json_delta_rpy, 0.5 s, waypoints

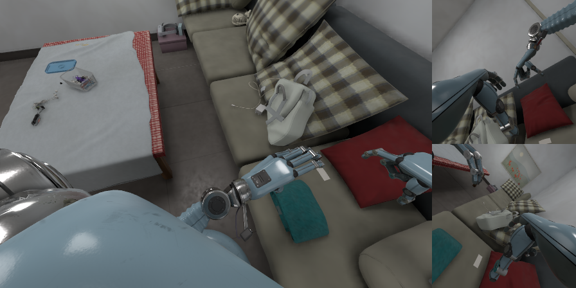R 538 -285 341, 12 -12 -99, 71 70 0, 73, tips 16 23 127, 17 155 127, 7 69 82, -9 63 72, -21 61 63. L 426 -83 329, 48 -49 -73, -64 38 -67, 108, tips 16 -23 126, 25 -155 127, 7 -155 127, -11 -156 122, -28 -156 103. Head 30 58. Camera 169 34 773, 45 26 -85, 50 -87 0

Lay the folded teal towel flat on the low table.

{"right": {"position": {"x": 0.1, "y": 0.3, "z": 0.1}, "thumb": {"thumb_x": -0.1, "thumb_y": 0.0, "thumb_z": -0.3}, "index": {"index_x": -0.1, "index_y": 0.0, "index_z": 0.0}, "middle": {"middle_x": 0.0, "middle_y": 0.0, "middle_z": -0.1}, "ring": {"ring_x": -0.4, "ring_y": 0.3, "ring_z": -0.4}, "little": {"little_x": 0.4, "little_y": -0.2, "little_z": 0.8}}, "left": {"position": {"x": 13.0, "y": -40.7, "z": 10.6}, "rotation": {"roll": 6.5, "pitch": -3.8, "yaw": -7.8}}}
